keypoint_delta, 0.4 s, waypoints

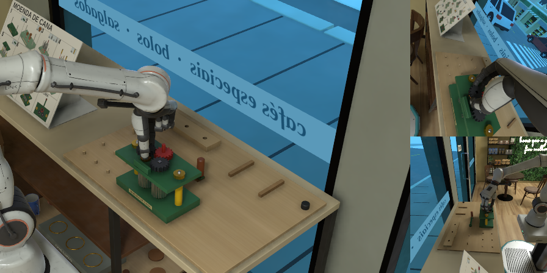R -110 1002 1397, 0 100 0, 0 0 100, 35, tips 21 36 176, 34 92 178, 9 93 177, -14 62 80, -31 59 72. Base. Camera 1176, 3 57 82, 100 -5 0

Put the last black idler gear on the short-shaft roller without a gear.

R500503500506499514496499484t503528492i498486496m500488496r500500500l501500500 B500500500
